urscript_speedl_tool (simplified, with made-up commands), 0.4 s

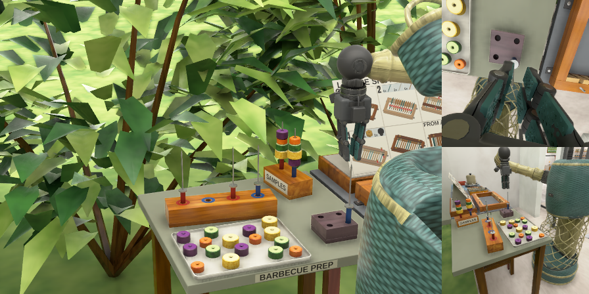R 322 654 1707, 0 100 0, 98 0 19, 17. Camera 891, 0 35 94, 100 1 0

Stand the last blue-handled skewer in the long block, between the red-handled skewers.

speedl(in_tool([-0.002, 0.003, 0.037, 0.00, 0.00, 0.00]), a=5)
rq_move(217)
